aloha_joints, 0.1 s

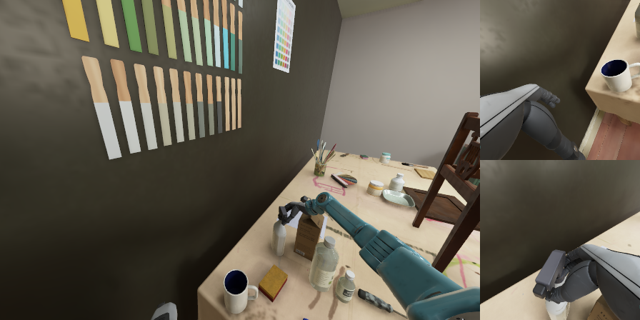R joints 37 52 -17 44 92 -53 4, 547 -531 203, 22 64 -74, 86 -48 -16, 41, tips 14 23 127, 22 80 126, 4 77 125. L joints 83 10 -106 123 39 -98 116, 347 -9 240, 0 0 -100, -100 0 0, 96, tips 15 12 123, 21 -106 124, 4 -106 125. Torso joints 408. Camera 119 -46 744, 81 -46 -36, -50 -87 0
[1.451, 0.171, -1.844, 2.144, 0.676, -1.710, 2.027, 1.00, 0.015, 0.012, 0.123, 0.021, -0.106, 0.124, 0.004, -0.106, 0.125, 0.653, 0.909, -0.293, 0.777, 1.607, -0.923, 0.076, 0.43, 0.014, 0.023, 0.127, 0.022, 0.080, 0.126, 0.004, 0.077, 0.125, 0.408]

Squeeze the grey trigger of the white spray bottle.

[1.451, 0.170, -1.844, 2.143, 0.676, -1.710, 2.027, 1.00, 0.015, 0.012, 0.123, 0.021, -0.106, 0.124, 0.004, -0.106, 0.125, 0.655, 0.909, -0.293, 0.774, 1.608, -0.924, 0.074, 0.71, 0.016, -0.002, 0.124, 0.022, 0.096, 0.125, 0.004, 0.095, 0.126, 0.408]
